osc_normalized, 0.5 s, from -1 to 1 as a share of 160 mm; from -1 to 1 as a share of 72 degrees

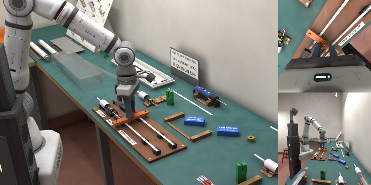R 24 -413 51, 0 1 -100, -94 34 1, 26. Base. Camera -1293 -430 761, 90 -1 -43, -5 -100 -8

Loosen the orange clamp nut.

[0.000, -0.001, 0.000, 0.006, -0.002, -0.001, 0.25, 0.000, 0.000, 0.000]
